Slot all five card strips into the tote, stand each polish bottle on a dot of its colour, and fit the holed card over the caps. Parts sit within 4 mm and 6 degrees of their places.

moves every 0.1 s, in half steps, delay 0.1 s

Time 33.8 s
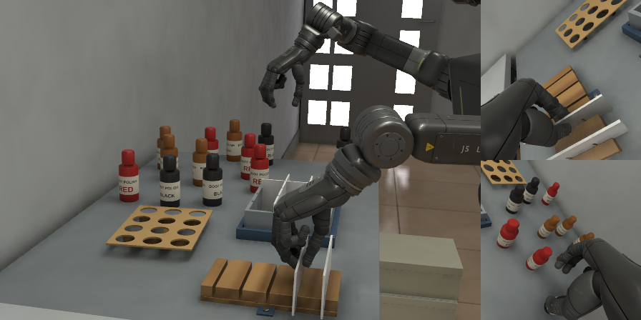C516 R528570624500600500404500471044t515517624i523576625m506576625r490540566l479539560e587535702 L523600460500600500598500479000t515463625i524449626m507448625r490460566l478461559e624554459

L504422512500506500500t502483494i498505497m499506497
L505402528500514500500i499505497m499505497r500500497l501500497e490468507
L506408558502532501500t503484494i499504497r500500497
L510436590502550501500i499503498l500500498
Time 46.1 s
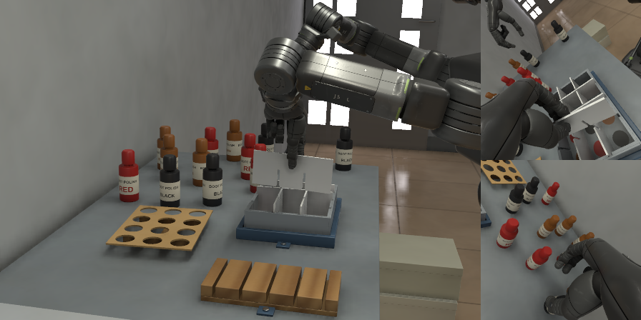C516 R528570625500600500404500471044t515517624i523576625m506576625r490540566l479539560e587534702 L525581527502600506478507403000t515461624i524449625m506447624r490458556l478458551e589549484

hold
L503498500
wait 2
L502498501498494496500
L500498500496490492500
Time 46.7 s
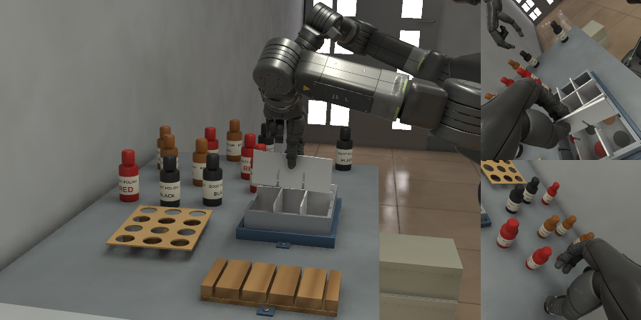C516 R528570625500600500404500471044t515517624i523576625m506576625r490540566l479539560e587534702 L525581527502600506479507402000t515461624i524449625m506447624r490458556l478458551e588549484

L499496502495486489500
L499498502496486488500
L500506503
L502518501498496496500
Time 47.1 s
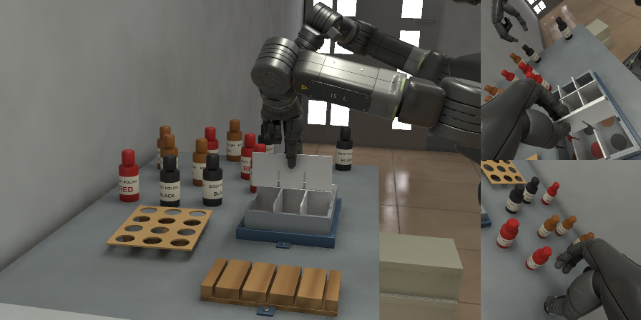C516 R528570625500600500404500471044t515517624i523576625m506576625r490540566l479539560e587534702 L525581527509600505488506401000t515461624i524449625m506447624r490458556l478458551e587549485

L503530500
L503534500
L503524500
hold
